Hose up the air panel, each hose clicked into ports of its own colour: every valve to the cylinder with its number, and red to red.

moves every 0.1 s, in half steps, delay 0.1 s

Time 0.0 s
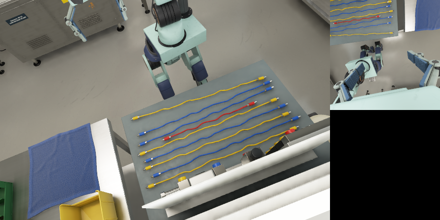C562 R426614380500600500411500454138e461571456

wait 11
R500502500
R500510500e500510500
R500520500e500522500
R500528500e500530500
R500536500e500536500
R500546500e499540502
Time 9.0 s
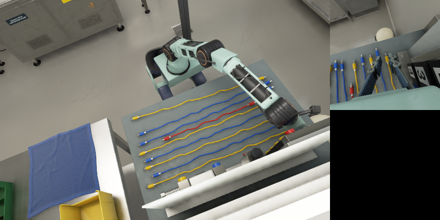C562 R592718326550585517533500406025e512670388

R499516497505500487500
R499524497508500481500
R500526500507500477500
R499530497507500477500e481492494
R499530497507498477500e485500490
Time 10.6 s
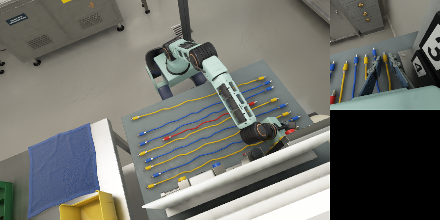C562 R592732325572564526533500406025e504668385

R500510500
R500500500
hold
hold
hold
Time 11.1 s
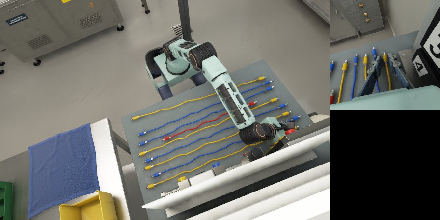C562 R592732325573564526533500406025e504668385

hold
hold
hold
hold
hold
R502500501500500500475
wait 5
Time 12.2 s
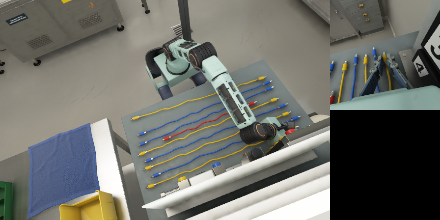C562 R592732325573564525533500406014e504668385

hold
hold
R497486507
R491470516500502500500
R484458524499510502500
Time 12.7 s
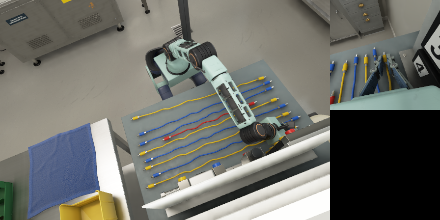C562 R592731326573564526533500406013e504667385

R476458527499518502500
R469468524500526500500
R465480516500534500500
R467488512500536500500
R468492511502536501500
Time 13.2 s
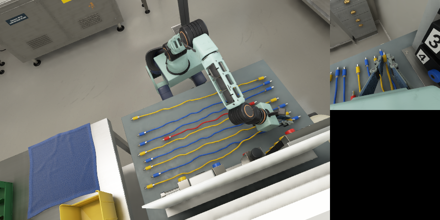C562 R585722331576564510513499401013e496650401

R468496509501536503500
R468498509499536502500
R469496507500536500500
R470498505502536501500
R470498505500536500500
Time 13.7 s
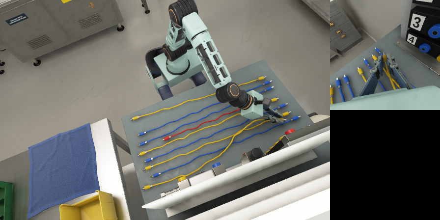C562 R576721334575564482478500403013e488638418

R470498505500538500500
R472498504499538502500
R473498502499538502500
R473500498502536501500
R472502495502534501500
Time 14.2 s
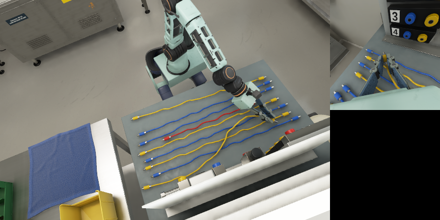C562 R567720335563564457444499417014e482633431

R476502495502532501500
R481500494500526500500
R482504491500524500500
R483504489502524501500
R486506486502524501500
